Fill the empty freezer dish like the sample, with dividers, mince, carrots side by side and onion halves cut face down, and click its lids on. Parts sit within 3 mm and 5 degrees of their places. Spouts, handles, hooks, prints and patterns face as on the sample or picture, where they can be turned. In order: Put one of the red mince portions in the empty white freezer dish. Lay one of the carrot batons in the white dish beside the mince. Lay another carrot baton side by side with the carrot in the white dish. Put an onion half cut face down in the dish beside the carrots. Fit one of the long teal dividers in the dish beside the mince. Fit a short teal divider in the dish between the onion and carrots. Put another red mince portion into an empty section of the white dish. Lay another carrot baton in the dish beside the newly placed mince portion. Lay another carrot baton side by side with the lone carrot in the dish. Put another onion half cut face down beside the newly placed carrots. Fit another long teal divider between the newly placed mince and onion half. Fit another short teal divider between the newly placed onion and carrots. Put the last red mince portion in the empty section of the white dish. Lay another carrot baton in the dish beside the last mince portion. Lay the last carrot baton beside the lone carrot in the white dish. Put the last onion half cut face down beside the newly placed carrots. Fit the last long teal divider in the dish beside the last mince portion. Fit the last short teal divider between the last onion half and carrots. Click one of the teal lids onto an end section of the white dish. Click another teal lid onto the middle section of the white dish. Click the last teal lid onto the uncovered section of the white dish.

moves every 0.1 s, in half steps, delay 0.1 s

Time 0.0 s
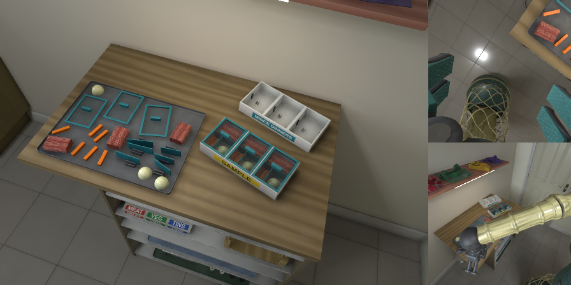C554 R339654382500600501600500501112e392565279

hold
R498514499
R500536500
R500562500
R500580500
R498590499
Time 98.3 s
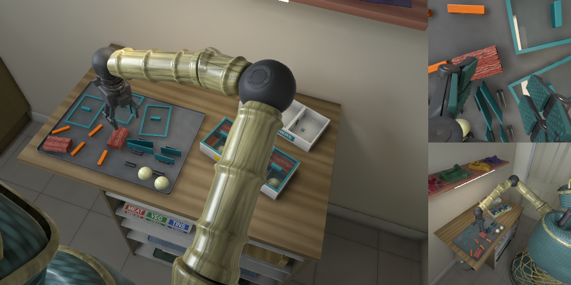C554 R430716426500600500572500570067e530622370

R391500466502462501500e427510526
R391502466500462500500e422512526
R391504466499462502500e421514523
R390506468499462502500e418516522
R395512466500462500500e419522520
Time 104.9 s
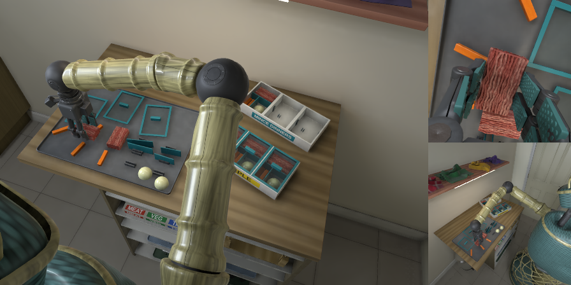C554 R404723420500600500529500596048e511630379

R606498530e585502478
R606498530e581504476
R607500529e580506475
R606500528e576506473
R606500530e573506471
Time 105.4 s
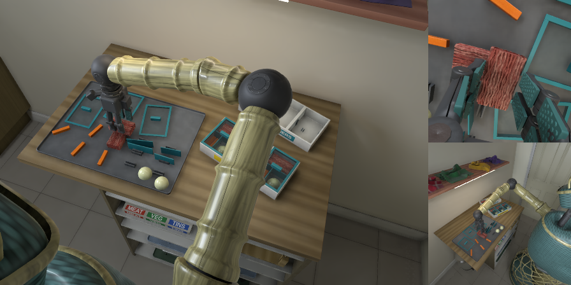C554 R433723428500600500529500596048e534631373

R606500530e569508469
R605498529500498500500e567510468
R605498529e562512470
R605500529e560512469
R603502528501500498500e556512469
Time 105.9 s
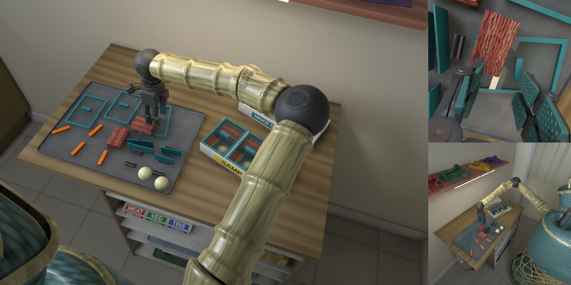C554 R462723436499600500528500596048e553634365

R593512525e546516475
R581522523e537520482
R547536514e522522494
R515542506
R500530500
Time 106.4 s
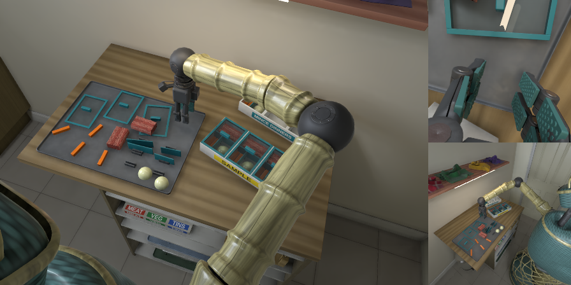C554 R484728443499600500528500596048e564639360

hold
hold
hold
hold
R497500501
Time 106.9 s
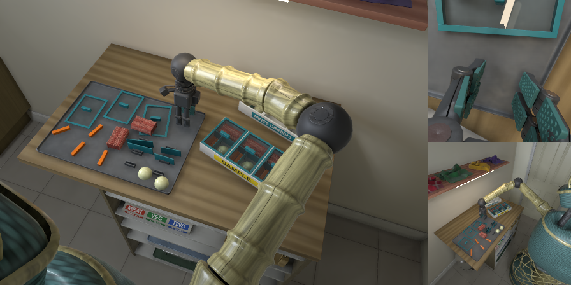C554 R484731443500600500528500596048e564640360

R495498502
hold
R500500500
hold
hold
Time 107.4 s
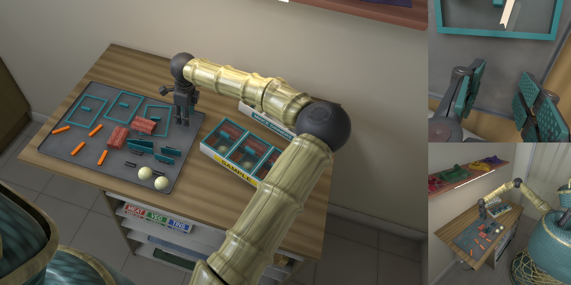C554 R484731443500600500528500596048e564640360

R500482500
R496462500
R478450495e492480498
R456452490500502500510e481480506
R432466483500504500500e465478515
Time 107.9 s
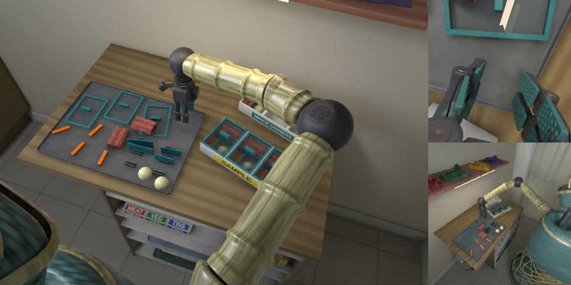C554 R482725443500600500528500596048e563637360

R413478480500504500500e454478523
R403492477498504499500e446484528
R407500479500504500500e445488530
R416506479500506500500e449494527
R428508482e455496524
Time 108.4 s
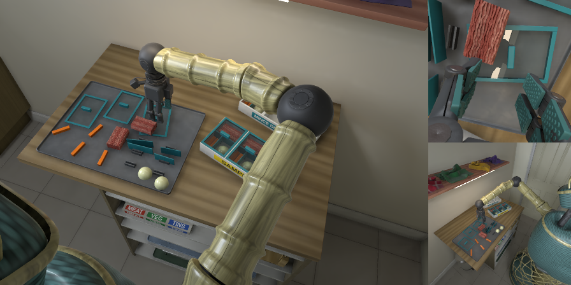C554 R460720437500600500531500595058e551632365

R444512486500504500500e464500519
R462514491
R480510496
hold
hold
